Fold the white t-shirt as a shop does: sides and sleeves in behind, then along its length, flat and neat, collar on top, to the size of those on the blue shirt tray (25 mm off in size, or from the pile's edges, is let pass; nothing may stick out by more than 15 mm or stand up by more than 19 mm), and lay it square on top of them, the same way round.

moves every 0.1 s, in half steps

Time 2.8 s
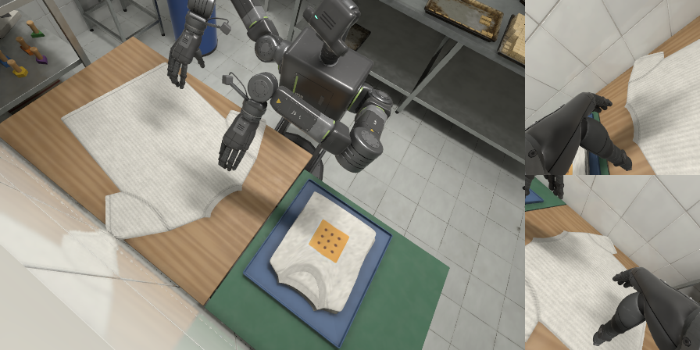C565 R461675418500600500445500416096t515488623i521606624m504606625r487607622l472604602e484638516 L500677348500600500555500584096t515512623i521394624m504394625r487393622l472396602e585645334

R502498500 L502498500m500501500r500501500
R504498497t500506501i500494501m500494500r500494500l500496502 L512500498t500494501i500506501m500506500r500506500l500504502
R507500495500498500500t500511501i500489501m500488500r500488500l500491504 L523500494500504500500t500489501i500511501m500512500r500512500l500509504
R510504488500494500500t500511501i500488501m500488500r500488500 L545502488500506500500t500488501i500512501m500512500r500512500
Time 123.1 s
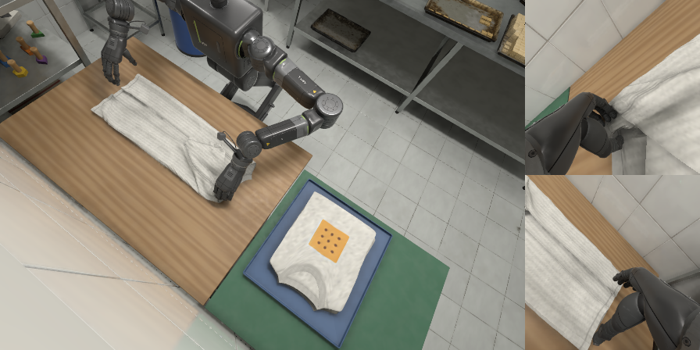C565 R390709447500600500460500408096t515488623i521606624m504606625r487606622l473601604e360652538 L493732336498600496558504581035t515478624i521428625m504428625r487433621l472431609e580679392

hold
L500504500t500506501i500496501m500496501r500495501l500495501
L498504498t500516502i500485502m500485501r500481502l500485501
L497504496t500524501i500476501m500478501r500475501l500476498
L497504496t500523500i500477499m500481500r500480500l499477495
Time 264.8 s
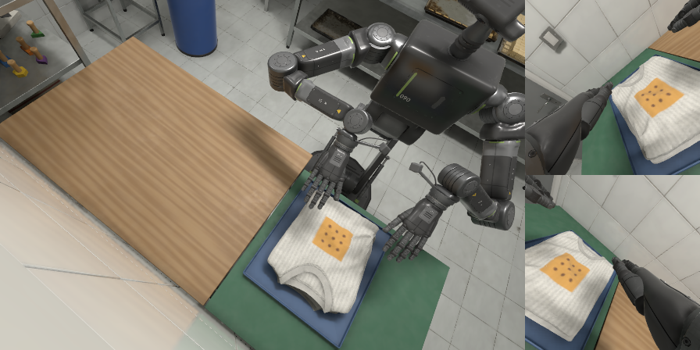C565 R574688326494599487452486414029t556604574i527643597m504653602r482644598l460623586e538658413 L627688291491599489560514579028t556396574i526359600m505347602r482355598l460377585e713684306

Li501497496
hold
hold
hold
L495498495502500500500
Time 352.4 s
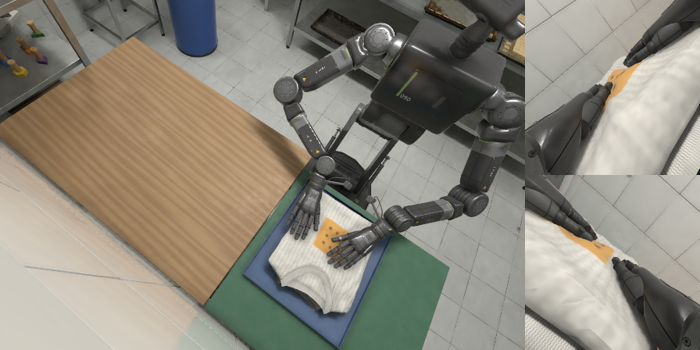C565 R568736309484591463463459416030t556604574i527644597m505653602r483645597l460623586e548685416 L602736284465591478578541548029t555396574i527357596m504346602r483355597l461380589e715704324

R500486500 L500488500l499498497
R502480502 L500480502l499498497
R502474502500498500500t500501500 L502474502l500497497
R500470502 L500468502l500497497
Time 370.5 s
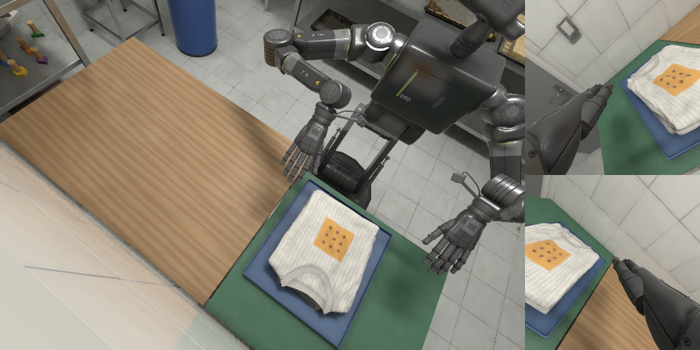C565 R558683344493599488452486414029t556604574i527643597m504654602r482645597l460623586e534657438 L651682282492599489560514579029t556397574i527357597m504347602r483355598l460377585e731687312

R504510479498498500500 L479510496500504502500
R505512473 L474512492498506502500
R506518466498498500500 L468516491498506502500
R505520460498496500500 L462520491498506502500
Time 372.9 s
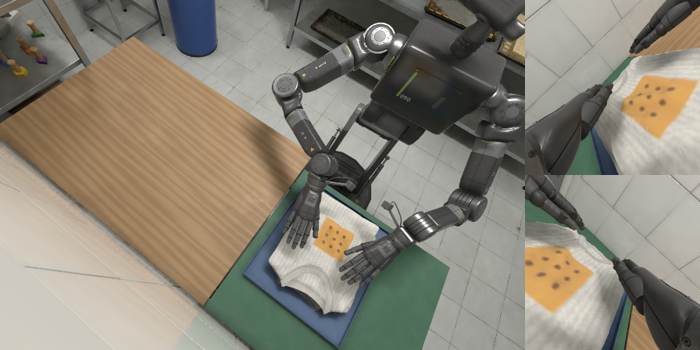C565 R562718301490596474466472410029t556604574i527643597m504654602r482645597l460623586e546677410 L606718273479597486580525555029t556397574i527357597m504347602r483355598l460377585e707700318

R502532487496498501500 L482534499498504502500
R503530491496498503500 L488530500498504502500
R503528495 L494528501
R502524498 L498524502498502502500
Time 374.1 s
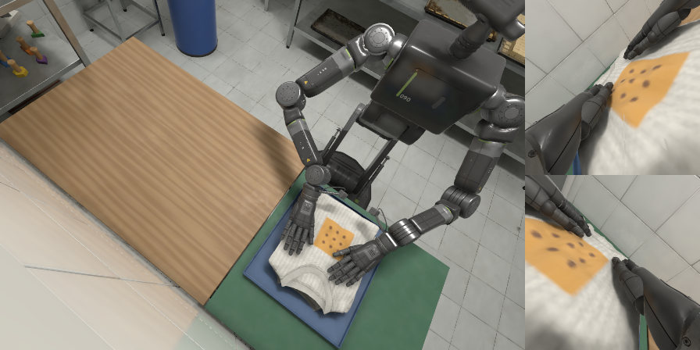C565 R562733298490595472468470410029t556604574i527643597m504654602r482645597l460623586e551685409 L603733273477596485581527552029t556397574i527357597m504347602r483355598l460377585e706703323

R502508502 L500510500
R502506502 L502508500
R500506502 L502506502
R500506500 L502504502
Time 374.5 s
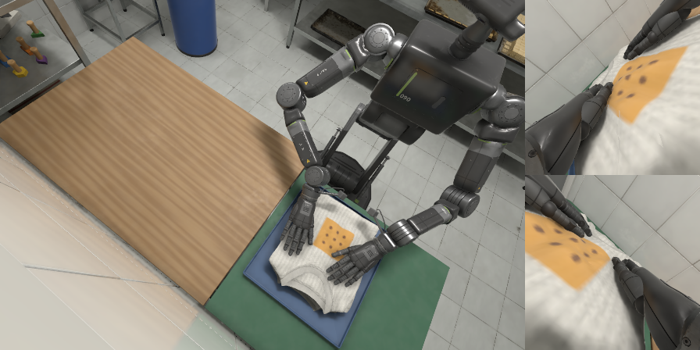C565 R562734298490595471468470410029t556604574i527643597m504654602r482645597l460623586e551686409 L603735273476596485581528552030t556397574i527356596m504347601r483355597l460377585e706704323

L502504502m500500501
Li500501501
R500500502 Li500501502
Rm501499501e496494499 Lt499499500
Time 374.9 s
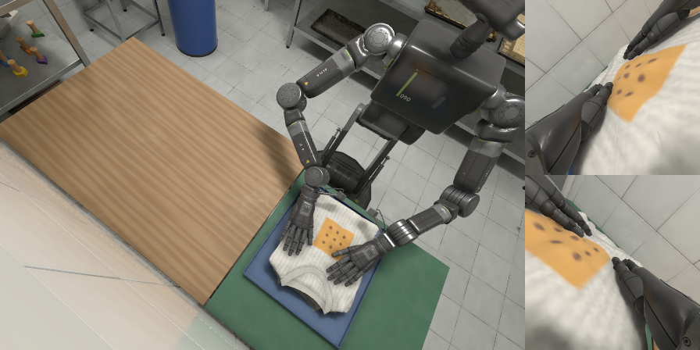C565 R562735298490595471468470410029t556604574i527643597m504654602r482645597l460623586e551686409 L603735273476596485581528552030t556397574i527356596m504346601r483355597l460377585e706704323

Lr499501500
hold
Ri500500501
Rr501499501 Lt501500500i500502502
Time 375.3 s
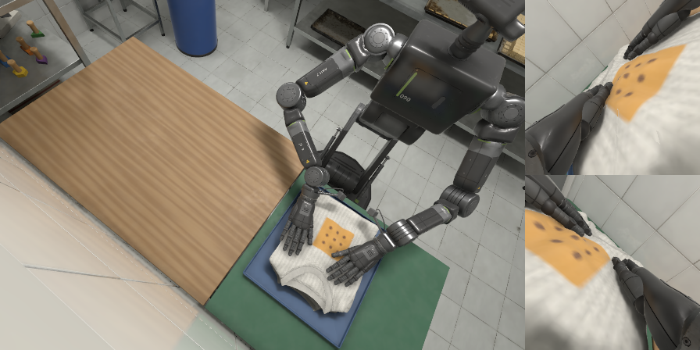C565 R562735298490595471468470410029t556604574i527643596m504653602r482645597l460623586e551685409 L603735273476596485581528552029t555396574i527356596m504346601r482355597l460377585e706704323

Lm500501502
Lt499500500
Lr500500501
Lt500500501
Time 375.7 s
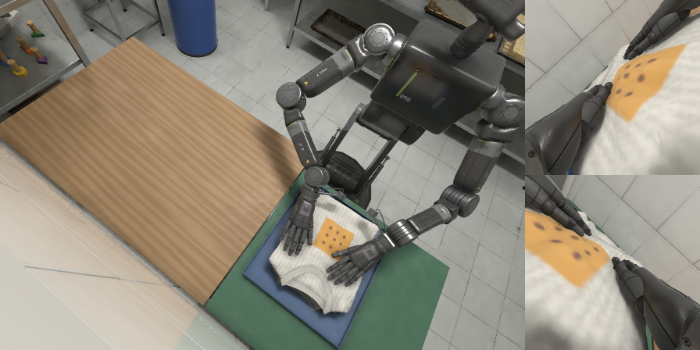C565 R562735298490595471468470410029t556604574i527643597m505653602r483645597l460623586e551685409 L603735273476596485581528552029t555396574i527357597m504346602r482355597l460377585e706704323

hold
Rr499500501
Ri500501500 Lt498499500m500501500
Lt495498500
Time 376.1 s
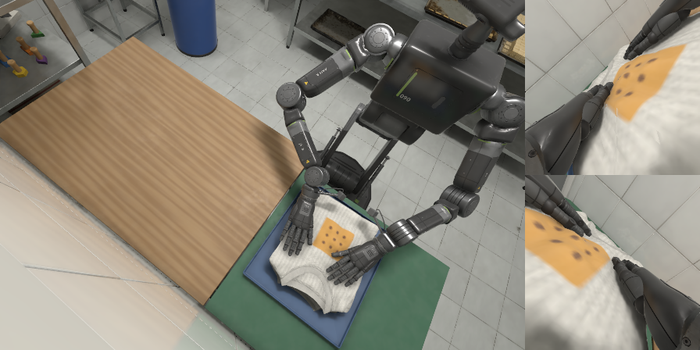C565 R562735298490595471468470410030t556604574i527643597m505653602r482645597l460623586e551685409 L603735273476596485581528552029t556396575i527357597m505347603r482355597l460377585e706704323

Rr500501499
R502498502r500502497 L500498500t497499500
hold
Lt501501500
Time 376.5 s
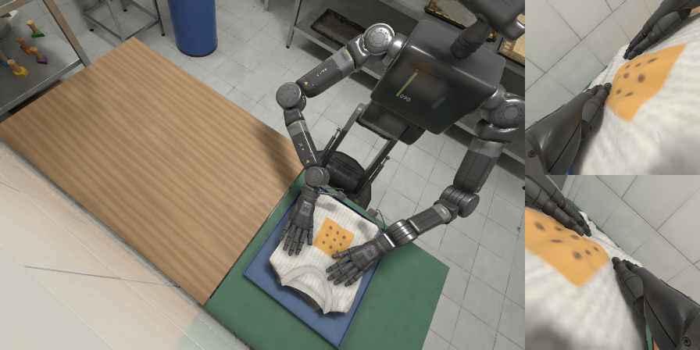C565 R562735298490595471468470410030t556604574i527644597m505653602r482645598l460623586e551685409 L603735273477596485581528552028t552395574i527357597m505347602r482355597l460377585e706704323

Rr500501498 Lt502501500i499501501r501501500
Rm499500500 Lt503501500
Lm499501501
Rr500501497
Rr500502496
Rr500503495 Li500499500
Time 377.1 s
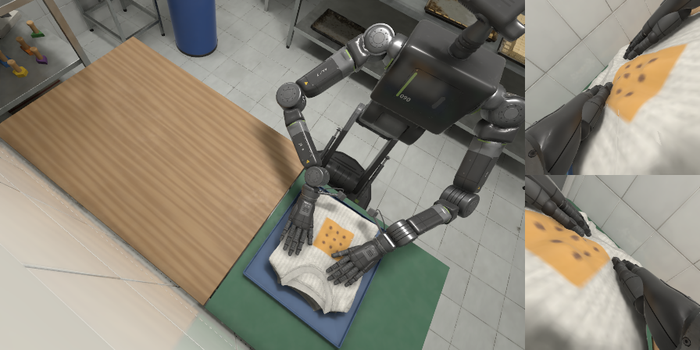C565 R562735298490595471468470410030t556604574i527644597m504653602r483644599l460623586e551685409 L603735273477596485581528552028t555396574i526357597m504347602r483356597l460377585e706704323

R502498500r499503494
Rr499503494 L504500499r499500500
R504498499r499503494 L506500499m500500501
R506498499 L508500497
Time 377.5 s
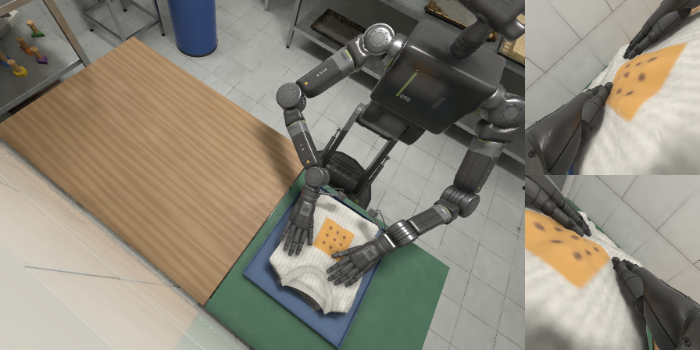C565 R562735298490595471468470410030t556604574i527644597m504653602r482645598l460623586e551685409 L603736272477596485581528552029t555396574i526356597m504346602r482355597l460377585e706704323

R508498497r500502497 L508498497
R508498497498498500500r500501498 L508498497r500500501
R508498497m501500500 L508498497i501501500
R508498499r500501498 L508498497m500501500r500500501
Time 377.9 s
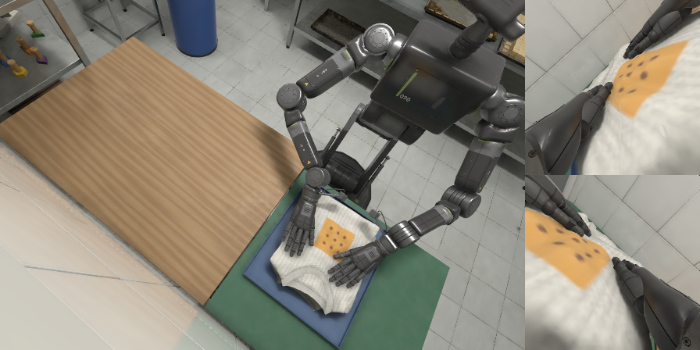C565 R564735297490595470468469410030t556604574i527644597m504653602r482644599l460623586e552686409 L605735272477596485581528552029t555396574i527357597m504347602r482355597l460377585e707704323

R510498498r500501498 L508498497
R508498499r500502497 L508498497502500498500
R508498497r500503496 L509500496
R508498497r500503495 L509500496m500500501
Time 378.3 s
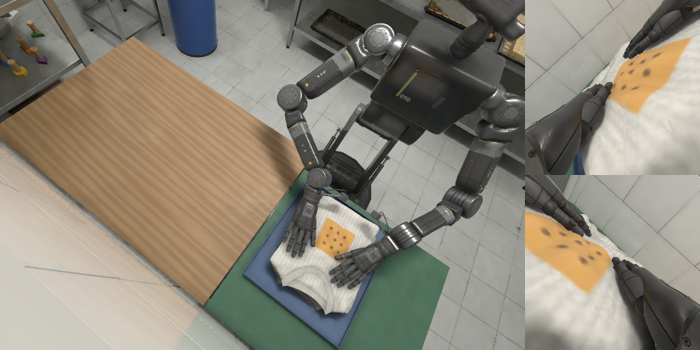C565 R565735297490595470468469410030t556604574i527644597m505654602r482643600l460623586e552686408 L606735271477596486581527552029t555396574i527357596m505347601r482355597l460377585e708703322

R508498497r500504494 L508500497i499500500
R508498499r501504494 L508498497
R506498499r500503496 L507498495m499501501r500501501
R506498499r500501498 L507498495i500501501
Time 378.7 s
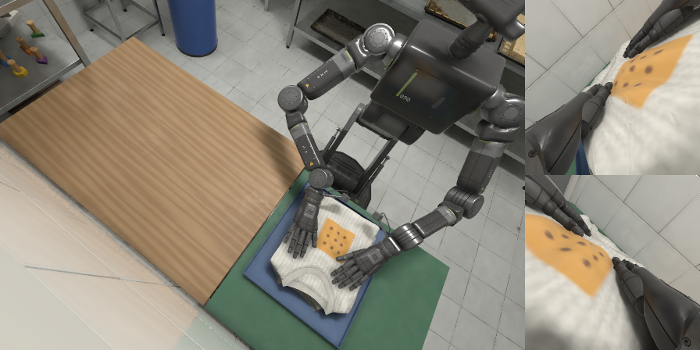C565 R566735296490595470468469410030t556604574i527644597m505654602r483645598l460623586e553687407 L607736270477596485581527552029t555396574i527356596m505346602r483355598l460377585e709703322

R506498497 L506498497i500500501
L506498499m499501501r499501500
R504498499
Rr500503496
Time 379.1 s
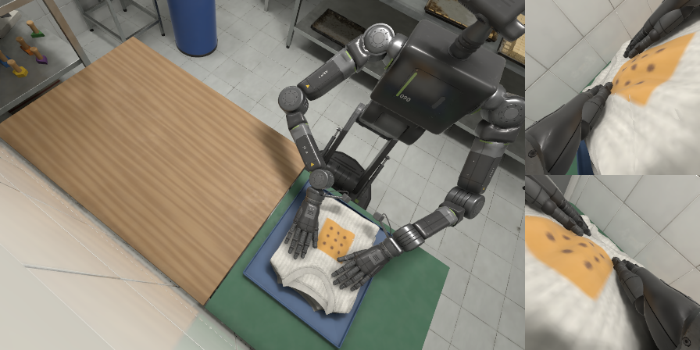C565 R566735296490595470468469410030t556604574i527644597m505654602r483643600l460623586e553687407 L608735269477596485581527552029t555396574i527356597m504346602r483355597l460377585e709703322

Rr500503495
Rr500504495 Lr499501501
Rr500504494
Rr500503496
Rr500501498 Lr499500501
R502498502
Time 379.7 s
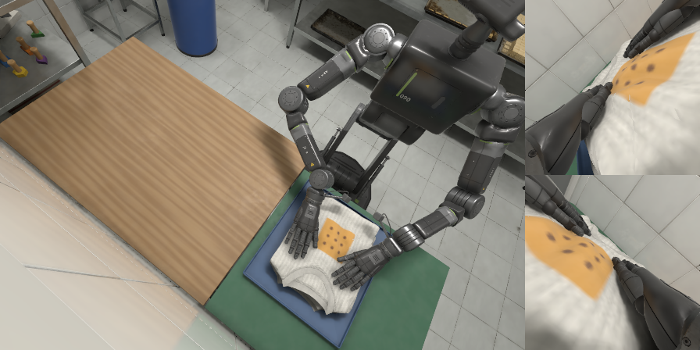C565 R566735296490595470468469410030t556604574i527644597m505654602r483644598l460623586e553687407 L608735270478596485581527552029t555396574i527356597m504346602r482355597l460377585e709703322

Rr500501498 Lm499501502
Lr499501501
R502498502
Rr499503496 Lm499500500
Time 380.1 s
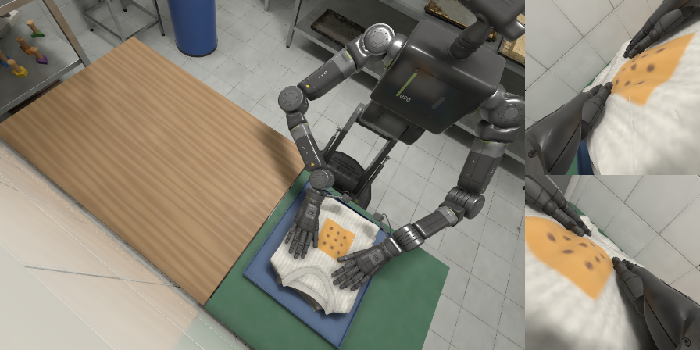C565 R567735296490595470468469410030t556604574i527644597m505654602r483643600l460623586e553687407 L608735270477596485581527552029t555396574i527356597m504347602r482355597l460377585e709703322

Rr499503495 Lm499499498
Rr499504494
Rr500503496 Lm500499498
Rr500502497 Lm500499498
Rr500501498
Lm500499497
Lm500499497
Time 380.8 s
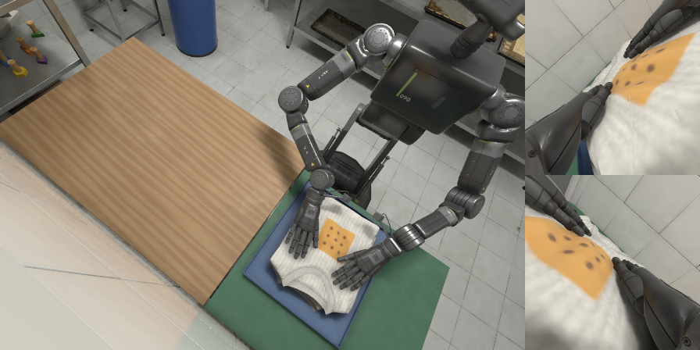C565 R567735296490595470468469410030t556604574i527644597m505654602r482643600l460623586e553687407 L608735270477596485581527552029t555396574i527356597m504348604r482355597l460377585e709703322

Rr500503496 Lm500499496
Lm500497494
Rr500504495 L502500500m500496492r500501501
R504498499r500504494 L504500499m500498496
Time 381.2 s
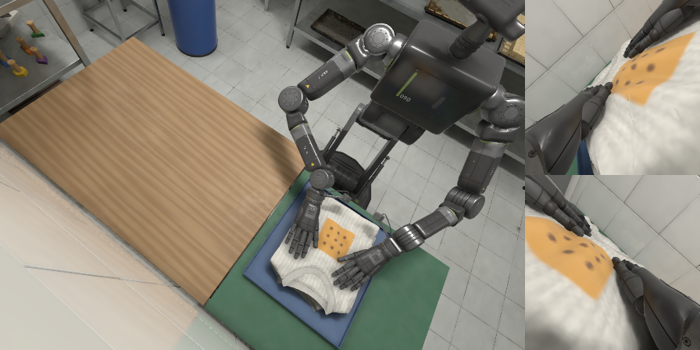C565 R567735296490595470468469410030t556604574i527644597m505654602r482644599l460623586e553687407 L608736269477596486581527552031t555396574i527356597m504344596r482355597l460377585e709703322

R506498499r500503495 Lm500500502
R508498497r500502498 L506498499m500503506
R508500497r500501498 L506498497i500501500m500502504
R508500497 L506500497m500502503
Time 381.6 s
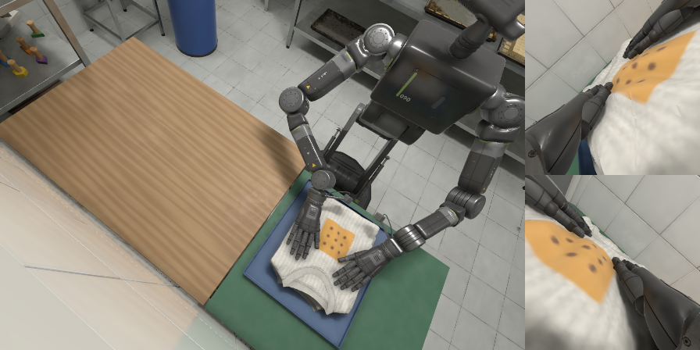C565 R568735295490595470468469410030t556604574i527644597m505654602r482645597l460623586e554687406 L608735269477596485581527552030t555396574i527357597m505345600r482355597l460377585e710703322

R506500499 L506500497
R506500499r500499501 L506500499m500502502
R508500497 L508500499
R508500497 L506500499
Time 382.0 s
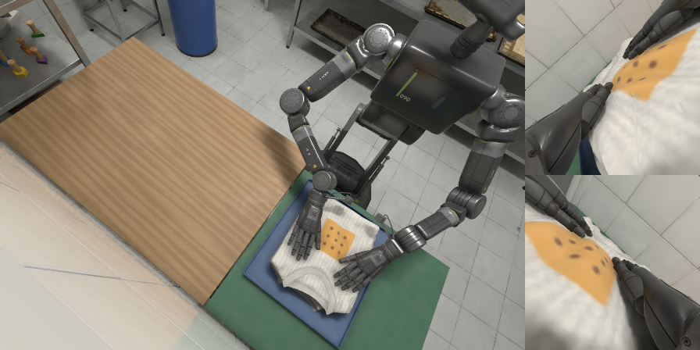C565 R569736294490595470468469410030t556604574i527644597m504654601r482645597l460623586e555688405 L609736268477596485581527552029t555396574i527357596m505346601r483355597l460377585e710703321

R508498497 L506500497i499500501
R506498499m500499501 L506500497
R506500499i500499500 Lm499501502
R504500499 L504498499
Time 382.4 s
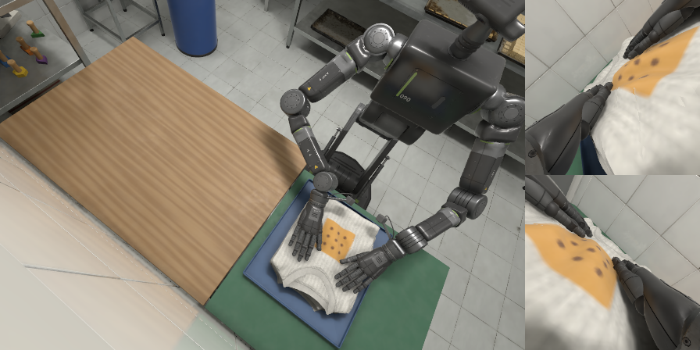C565 R570736294490595470468469410029t556604574i526643597m504653602r482645598l460623586e555688404 L610736268477596485581527552029t555396574i526356597m505346602r483355597l460377585e711702321

R504500499 Li500501501
Lr499500501
Lm499501500
hold
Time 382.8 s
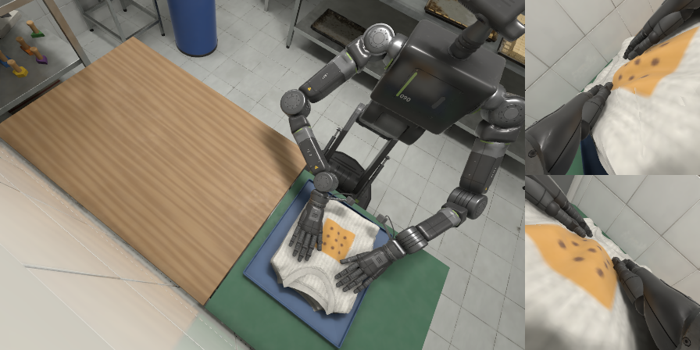C565 R570736294490595470468469411029t556604574i526643596m504653602r482645598l460623586e555688404 L610736268477596485581527552029t555396574i527357597m505346602r482354597l460377585e711702321

Lr499500499
Lm499501501
Lr500499498
Lr500499498
Rm501500501 Lr500499498
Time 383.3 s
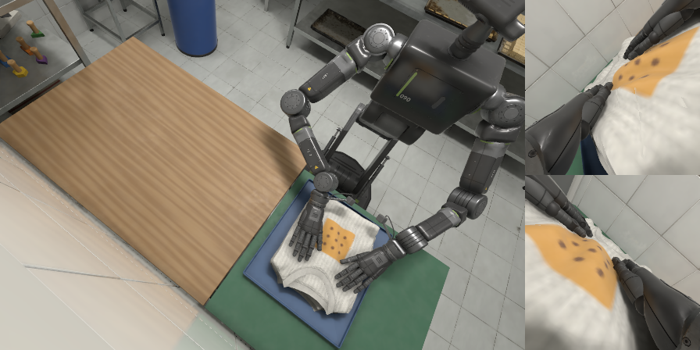C565 R570736294490595470468469410029t556604574i526643596m504653602r482645598l460623586e555688404 L610736268477596485581527552029t555396574i527357597m504347602r482356599l460377585e711702321

hold
Lr499498496
Rm501501499 Lr499498495
Lr499497494
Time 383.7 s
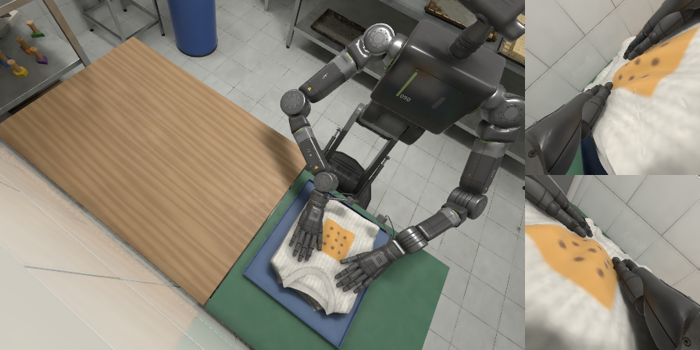C565 R570736294490595470468469410030t556604574i526643596m505654601r482645598l460623586e555688404 L610736268477596485581527552029t555396574i527357597m504347602r482355597l460377585e711702321

Rm501501498 Lr499497493
Lr500499497
Lr500500501
Lm500501502r500499501
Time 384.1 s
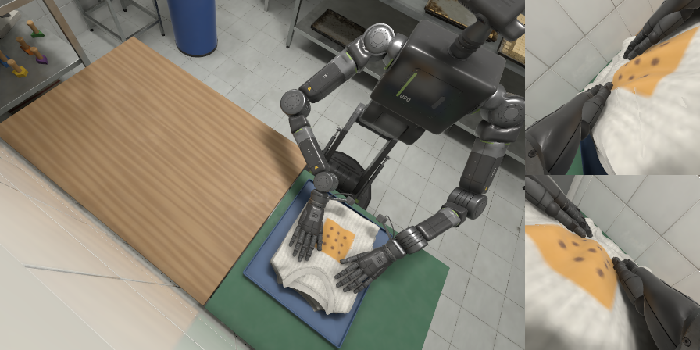C565 R570736294490595470468469410029t556604574i526643596m505653603r482645598l460623586e555688404 L610736268477596485581527552029t555396574i527357597m504347602r482353593l460377585e711702321

Rm500501497 Lr500500502
Lr501503504
Rm500502496
Rm500502496
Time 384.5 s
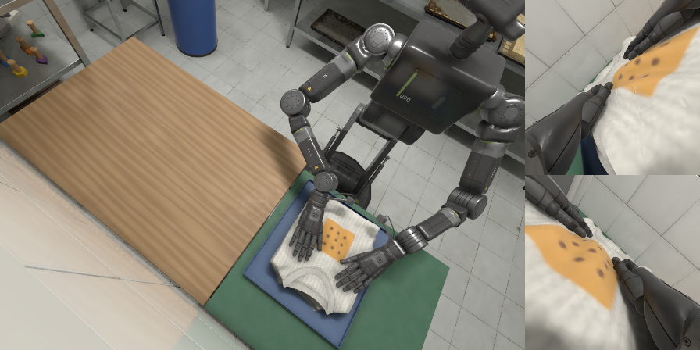C565 R570736294490595470468469410029t556604574i526643596m504653603r482645598l460623586e555688404 L610736268477596485581527552029t555396574i527357597m505347602r482355596l460377585e711702321

Rm500502495 Lr500501502
Rm500503493
Rm500504491
Rm500501498
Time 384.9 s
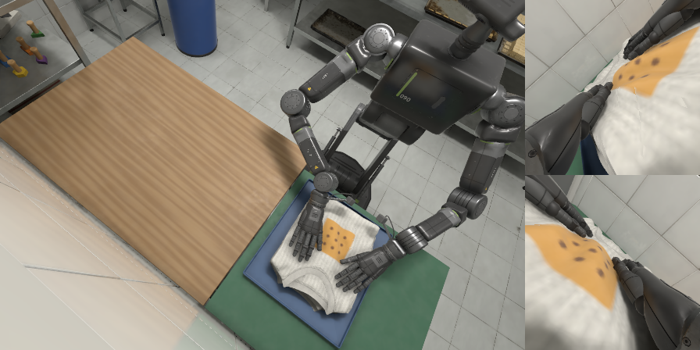C565 R570736294490595470468469410030t556604574i526643596m504655597r482645598l460623586e555688404 L610736268477596485581527552029t555396574i527357597m505347602r482355597l460377585e711702321

Rm500501500 Li501500500m499502501r500501501
Rm500500502
Rm500499503 Lm499501500
Rm500497505 Li499500500
